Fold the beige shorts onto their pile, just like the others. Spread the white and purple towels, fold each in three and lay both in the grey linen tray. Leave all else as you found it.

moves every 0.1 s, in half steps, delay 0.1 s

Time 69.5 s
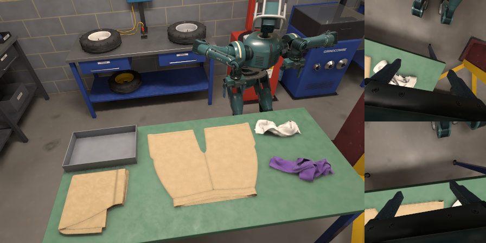C543 R566719542500600501598499520110e517662598 L651698551500600501598500521110e714656589

hold
R499490493
R499472481
R499456472
R499448465
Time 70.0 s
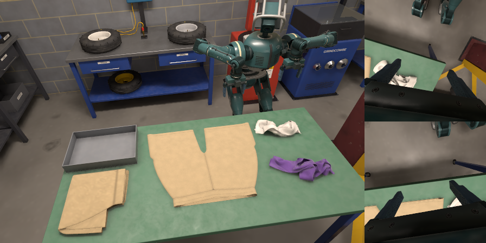C543 R566715539500600501598499519110e518661597 L651698551500600501598500521110e714656589

R497442460
R498436458
R497434455
R497434455
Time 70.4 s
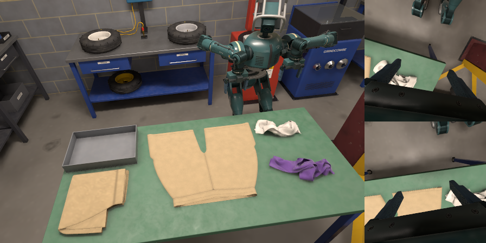C543 R565703531501600501598499519110e525654594 L651698551500600501598500521110e714656589

R497436455
R498440458
R499448465
R499456470499498502500
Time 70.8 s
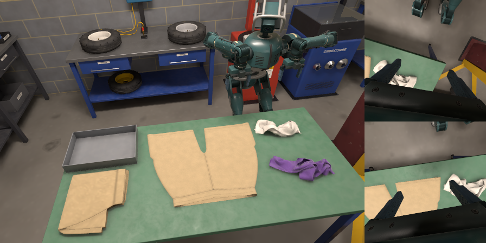C543 R565687521500600501598499519110e534648588 L651698551500600501598500521110e714656589

R497470480
R500488491
hold
hold
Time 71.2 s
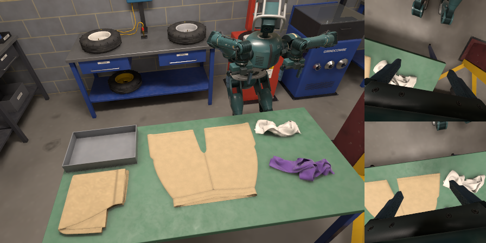C543 R564682517500600500598500520110e540646585 L651698551500600501598500521110e714656589

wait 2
B501498500
B502495500
B502492499
B503490499
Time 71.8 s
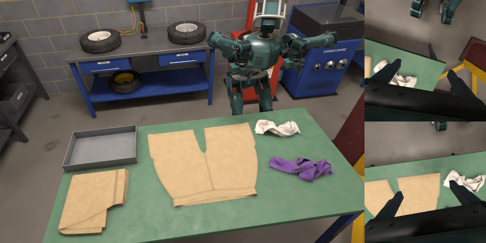C543 R564682517500600500598500520110e539646585 L650698550500600501598500521110e713656588

B504488499
B505486499
B506484498
B506482498
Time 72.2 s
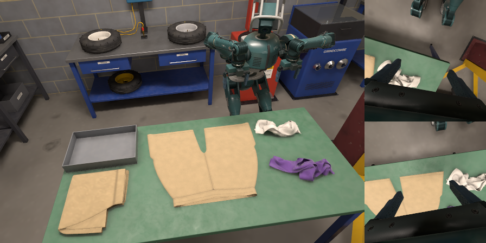C543 R558682514500600500598500520110e534646582 L645698547500600501598500520110e708656586

B507480498
B508478498
B508475498
B509473498
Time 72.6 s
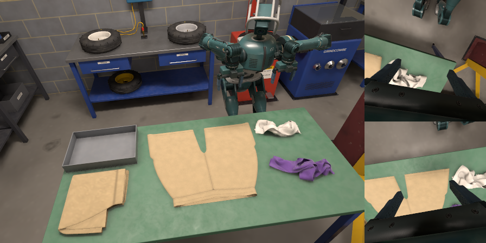C543 R550682510500600500598500519110e525646578 L636698543500600501598500520110e700656580

B510472498
B510471497
B510469497
B511467497
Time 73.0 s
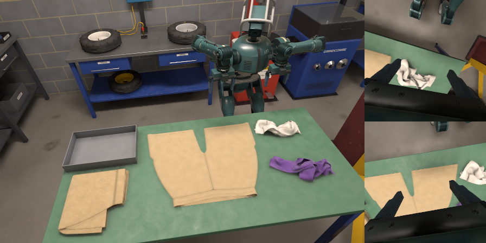C543 R537682504500600500598500519110e514646573 L624698536500600501598500519110e688656573

B512466497
B512465497
B512464497
B512463497
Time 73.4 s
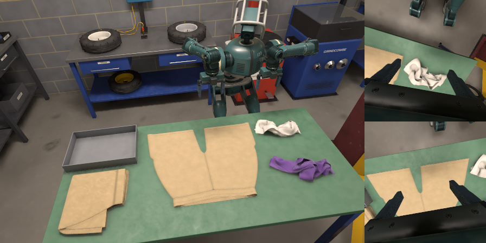C543 R523682497500600500598500518110e499646566 L610698528500600501598500518110e674656565

B513462496
B513461496
B514461496
B514461497
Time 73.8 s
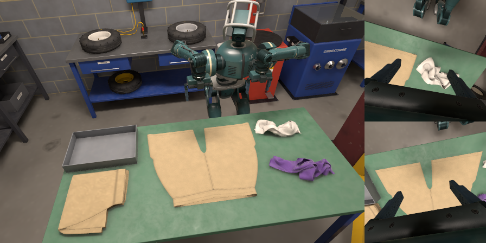C543 R505682490500600500599500516110e483646559 L593698520500600501599500517110e657656556

R500500500 B514460497
B513460496
B513460496
B513460496
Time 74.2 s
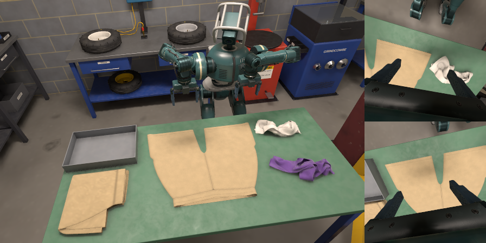C543 R488682482500600500599500515110e466646551 L576698511500600501599500516110e640656546

B514460497
B514461497
B513462497
B512462496
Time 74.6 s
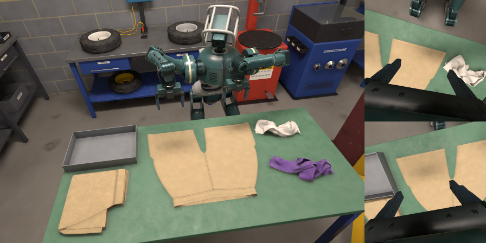C543 R470682474500600500599500514110e449646543 L558698502500600501599500515110e623656537

B512463496
B513464497
B512465497
B512466497
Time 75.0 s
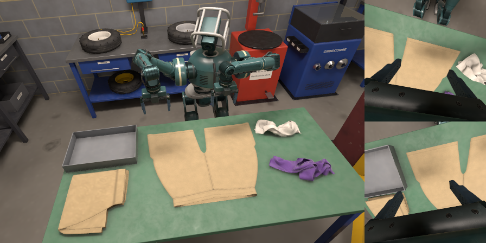C543 R453682467500600500599500513110e433646537 L542698495500600501599500514110e607656528

B511467497
B511469497
B510471497
B509472498
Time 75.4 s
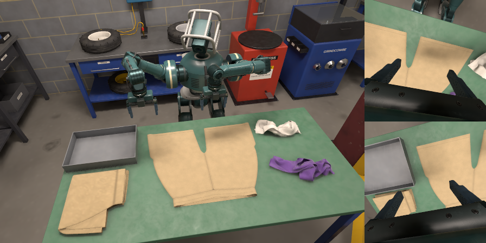C543 R438682461500600500599500512110e419646531 L527698488500600501599500513110e593656521

B509474498
B508475498
B508477498
B507480498
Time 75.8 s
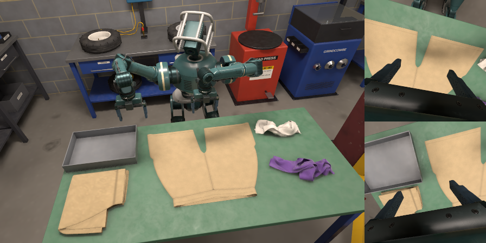C543 R426682456500600500599500512110e407646526 L515698482500600501599500512110e581656515

B506482498
B505484498
B505486499
B504489499
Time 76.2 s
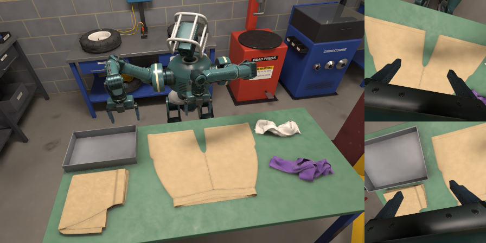C543 R417682453500600500599500511110e399646523 L507698479500600501599500512110e573656511

B503491499
B502493499
B502495500
hold
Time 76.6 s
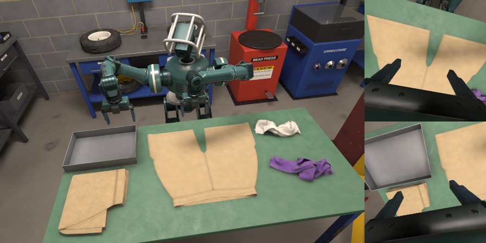C543 R413682451500600500599500511110e395646522 L502698477500600501599500511110e569656509

hold
hold
hold
hold
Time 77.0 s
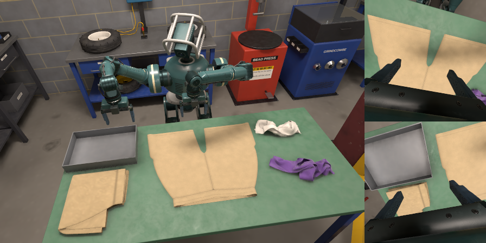C543 R413682451500600500599500511110e394646521 L502698476500600501599500511110e568656509

B500500501
B500500507
B501499518
B502498531
B503498542
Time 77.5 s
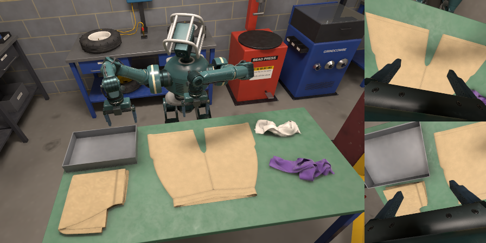C543 R416682449500600500599500513110e396646519 L504698477500600501599500514110e570656510

B503498552
B503497560
B504497567
B504497572
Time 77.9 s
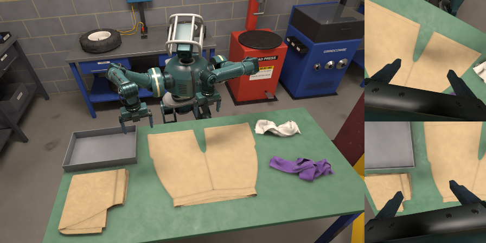C543 R439682435500600500595500531110e405646503 L522698478500600501595500531110e579656521

B504497576
B504496577
B504496575
B504497572
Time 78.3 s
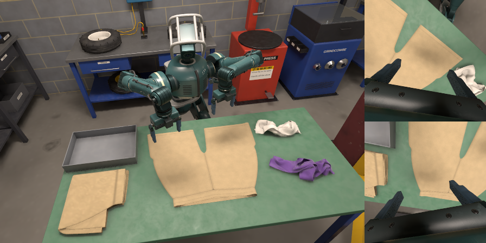C543 R473682425499600500586500552110e424646483 L543698485499600500585500552110e589656540

B504497568
B504497561
B503497552
B502498542
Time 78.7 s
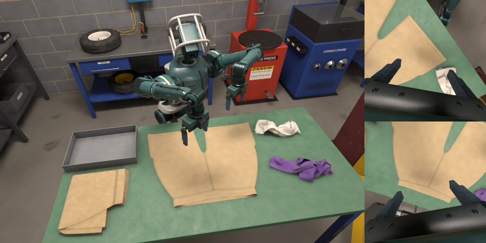C543 R503682422499600500574500568110e445646468 L560698495499600500573500568110e594656559

B502499532
B501499520
B501500508
hold
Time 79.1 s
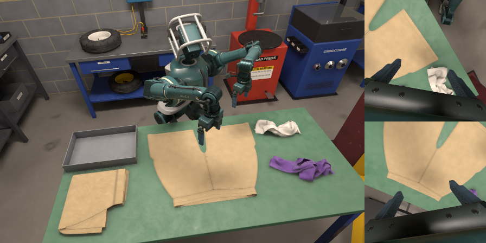C543 R516682422499600500568501574110e456646463 L567698500499600500567500574110e595656568

hold
hold
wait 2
R496498498
R489496491497502496500
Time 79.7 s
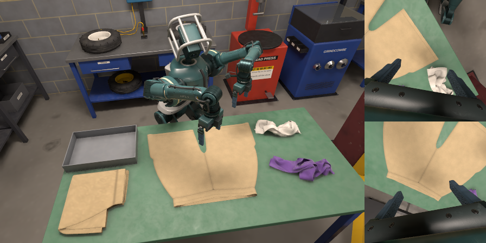C543 R516682422500600500568500574110e456646463 L567698500499600500567500574110e595656568

R481494485497504494500
R474492481495504493500
R468488475494504490500e467500507
R461488472493506487500e461500508
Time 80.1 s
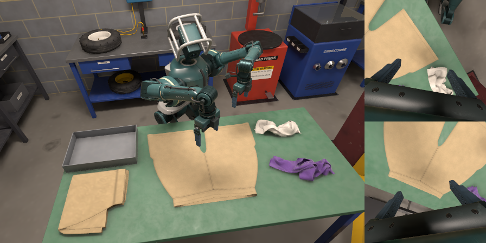C543 R513681419504600497569500572110e452647463 L567698500499600500567500574110e595656568

R454488468493506484500e453506506
R449490465493508484500e447512505
R443492462492508482500e442518507
R439496462491508479500e438524509
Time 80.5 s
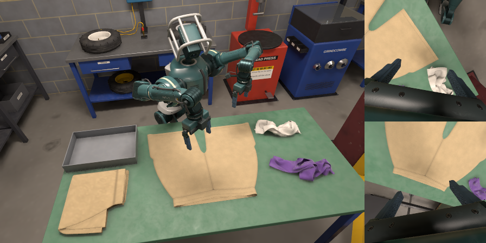C543 R503679413514599492572495569110e442648464 L567698500499600500567500574110e595656568

R437502461492506477500e435530510
R439508462490506476500e437536506
R442514461490506476500e437548506
R448522462489504474500e440556506
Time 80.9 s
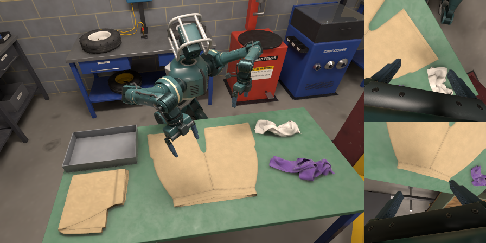C543 R489679404530594484574487566110e428654466 L567698500499600500567500574110e595656568

R456530464490502472500e443564503
R468536466490500472500e452570501
R485542469490498472500e463576496
R507542472490494469500e474582493
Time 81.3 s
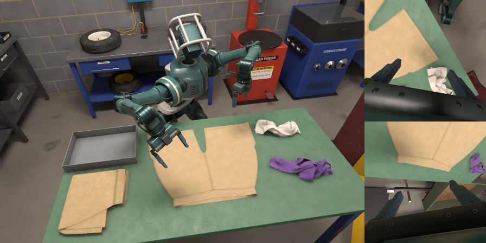C543 R480685396549584477571476566110e416668467 L567698500499600500567500574110e595656568

R525542475488492468500e483588489
R547538480487488470500e502588480
R571532487487486470500e513586477
R587532491489486471500e530588471
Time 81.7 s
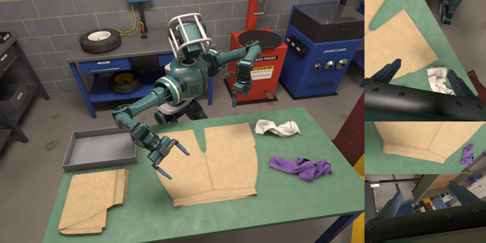C543 R486694391569568474560467573110e412687464 L567698500499600500567500574110e595656568

R602536492494488474500e548584467
R621556491504494480500e571578459
R626584494520500493500e583568461
R632596502529504502500e595554464
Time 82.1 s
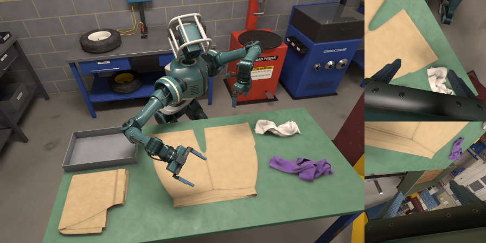C543 R504702390581554478547461579110e423705457 L567698500499600500567500574110e595656568

R640592515529506509500e605540467
R647578528524504515500e611526472
R651560540515504518500e616512477
R649540548508504518500e617496482
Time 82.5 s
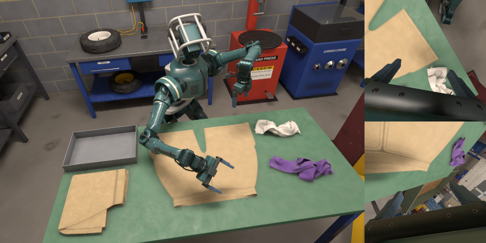C543 R539723393578561488551448569110e446714450 L567698500499600500567500574110e595656568

R643524556502504522500e617484491
R627512556498506524500e609466496
R595506548496512528500e593456501
R554504530497518530500e573452504
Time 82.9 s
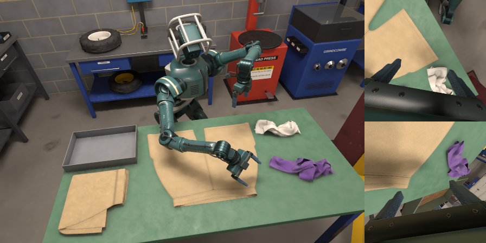C543 R568728403569572489559454567110e471711447 L567698500499600500567500574110e595656568

R521504512498524529500e550452505
R499500497498530529500e537452507
R485494490495532525500e532454504
R481490485493532521500e523456504
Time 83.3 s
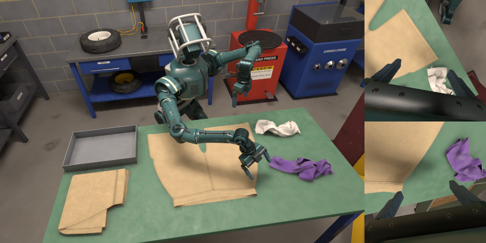C543 R578729408546586476579473555110e484700448 L567698500499600500567500574110e595656568

R478484481491530520500e523458508
R476478478490530518500e523460508
R477476480488528514500e514464508
R477474480488526509500e511466506
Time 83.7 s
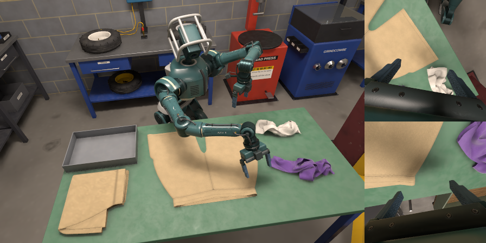C543 R573725404525589462593489536110e489691450 L567698500499600500567500574110e595656568

R480476482491522509500e510474508
R482476483492518507500e508476507
R484480487491516504500e504482505
R489486491494512503500e504486505
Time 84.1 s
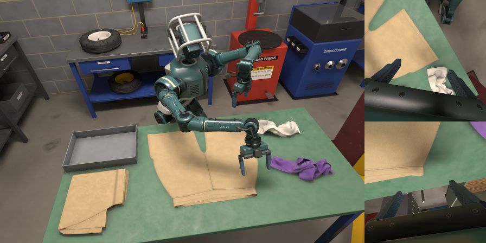C543 R568720400512587451598497520110e491685451 L567698500499600500567500574110e595656568

R494490494496508503500
R496494498
R498498499
hold
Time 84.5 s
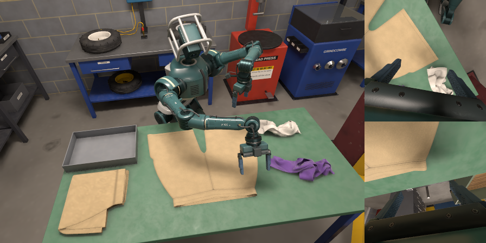C543 R567717399507585448599500513110e492683452 L567698500499600500567500574110e595656568

hold
R498504499499500502493 L511508501500508500493
R498506499499500502483 L522516505500516500483
R497510501 L528524507500522500500
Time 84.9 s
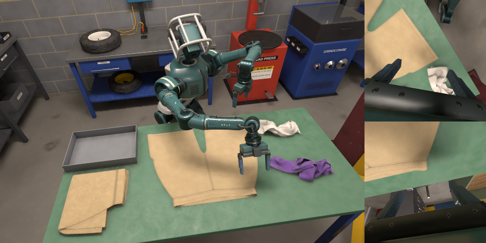C543 R566718398507585448599500513103e492683452 L568699500499600500570500571104e596656568

R496514500500500500482 L531530506500526500481
R494520499 L531538506500528500500
R496526500500500500483 L531548506500530500483
R496530500 L531554506500532500500
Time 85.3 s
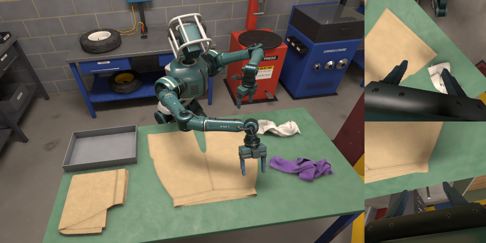C543 R565721399507585447599500513076e491684451 L575706502499600500583501556076e601661571

R496532498500500500483 L527560506500534500483
R496536498 L523564504499534497500
R495540497500500500484 L519568503499534497484
R496540500 L512568502500532500500e513532505
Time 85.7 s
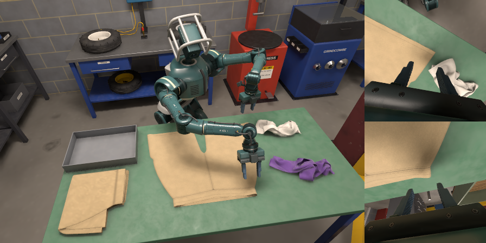C543 R564729398507585447599500513050e489688450 L581720503500600500595500533050e606670573

R496542498500500500494 L508568502500530500494e511530501
R498540492 L504568500500520500500e509530500
R499540486 L502566501500510500500
R502540480 L500562500
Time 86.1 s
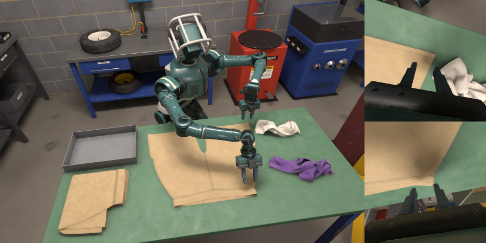C543 R564738397507585447599500513040e488692449 L582735503500600500599500515040e608677573

R504536477 L500552500
R503520486 L498532499500500500500
R502506496
L500500500
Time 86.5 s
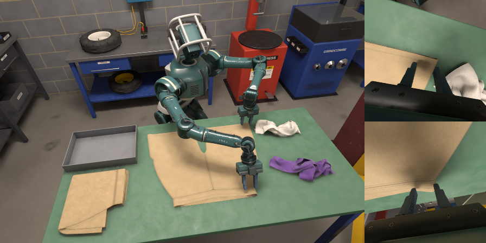C543 R564744393507585448599500513040e491696450 L582745503500600500599500513040e609682572

hold
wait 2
R498500499 L500500500
R499502497 L500504500
R501504498 L500506500
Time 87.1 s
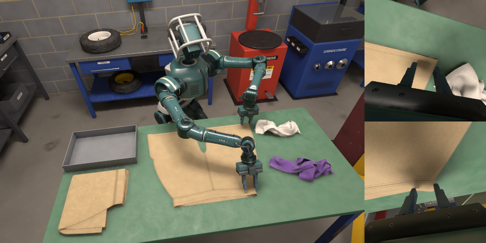C543 R564744393507585447599500513040e491696450 L582745503500600500599500514040e609682572

R501506498 L500508500
R500504496 L500506500
R500504496 L500506500
R501506498 L500508500
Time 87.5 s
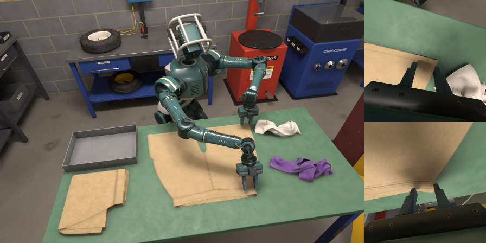C543 R564745392507585447599500513040e491696450 L582746503500600500599500514040e609683572

R499506497 L500508500
R499504497 L500506500
R499504497 L500506500
R501506498 L500506500
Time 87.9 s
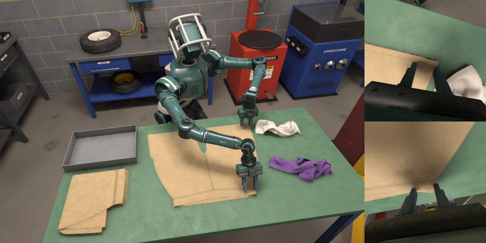C543 R564746392507585447599500513040e491697451 L582747503500600500599500514040e609684572

R502506496 L500506500
R502504496 L500506500
R499504497 L500506500
R499506497 L500506500
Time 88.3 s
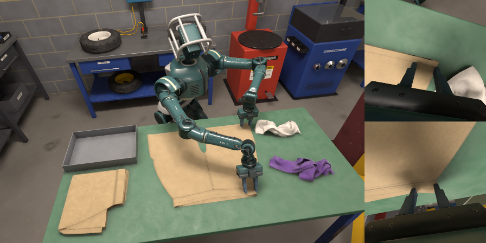C543 R564747391507585447599500513040e492697451 L582749503500600500599500514040e609684572

R500506496 L500506500
R502504496 L500506500
R501504498 L500508500
R501504498500500500495 L500508500500500500495
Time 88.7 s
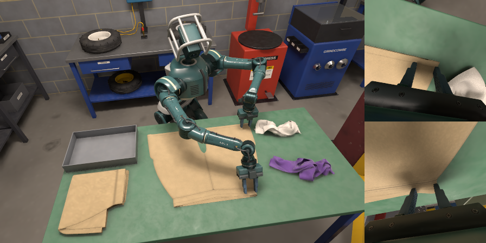C543 R565748391507585447599500513040e492698451 L582750503500600500599500514040e609685572

R499506497
hold
hold
R501506498500500500496 L502506501500500500496
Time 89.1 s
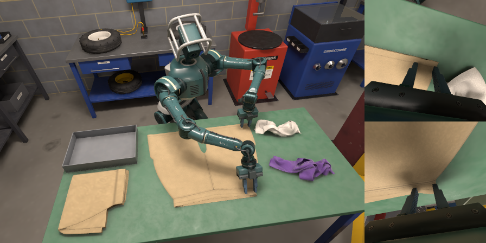C543 R564748391507585447599500513035e492698451 L582750503500600500599500514035e609685572

hold
R501506498
R500508496 L502508501
R499506497500500500495 L502508501503500499495
R501506498
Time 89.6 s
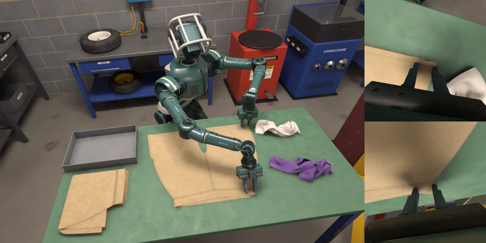C543 R564748391507585447599500513031e493698451 L582750503499600499599501514031e609685572

R501508498
L502506501
R499508497500500500495 L502506501500500500495
hold
